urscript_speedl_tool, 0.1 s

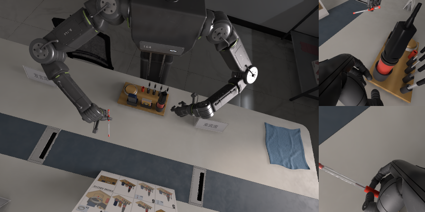R -171 838 265, 65 75 11, -74 59 32, 1, tips 14 29 90, 16 47 91, 6 38 53, -8 36 48, -18 35 43. L 211 783 350, -8 71 70, 81 -36 46, 11, tips 14 -23 90, 15 -56 91, 5 -36 62, -8 -33 56, -17 -33 50. Base. Camera 935, 12 91 39, 99 -14 0

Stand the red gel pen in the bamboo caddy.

speedl(in_tool([-0.154, -0.013, 0.031, 0.36, -0.13, 0.55]), a=5) # right
rq_move(255) # right
set_thumb([0.000, 0.000, 0.000]) # right
set_index([0.000, 0.000, 0.000]) # right
set_middle([0.000, 0.000, 0.000]) # right
set_ring([0.000, 0.000, 0.000]) # right
set_little([0.000, 0.000, 0.000]) # right
speedl(in_tool([0.000, 0.000, 0.000, 0.00, 0.00, 0.00]), a=5) # left
rq_move(220) # left
set_thumb([0.000, 0.000, 0.000]) # left
set_index([0.000, 0.000, 0.000]) # left
set_middle([0.000, 0.000, 0.000]) # left
set_ring([0.000, 0.000, 0.000]) # left
set_little([0.000, 0.000, 0.000]) # left
set_base([0.000, 0.000, 0.00])
